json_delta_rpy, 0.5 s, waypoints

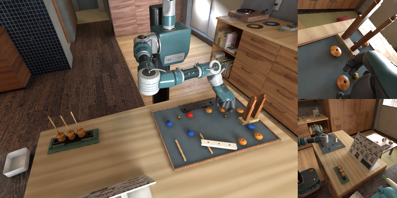R 475 137 833, 0 1 -100, 93 36 1, 46, tips 15 16 124, 24 77 125, 6 77 125, -10 40 66, -21 39 59. Base. Camera 980 -398 1444, -74 20 -64, 30 95 -6

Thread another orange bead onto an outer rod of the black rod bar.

{"arm": {"position": {"x": 0.4, "y": -0.6, "z": -9.7}, "grip": 0.38, "thumb": {"thumb_x": 0.0, "thumb_y": 5.0, "thumb_z": 0.0}, "index": {"index_x": 0.0, "index_y": -5.2, "index_z": 0.0}, "middle": {"middle_x": 0.0, "middle_y": -5.2, "middle_z": 0.0}, "ring": {"ring_x": -0.1, "ring_y": 0.1, "ring_z": -0.3}, "little": {"little_x": -0.5, "little_y": 0.2, "little_z": -0.5}}, "base": {"forward": -0.1, "left": -0.2, "turn_left": 0.0}}
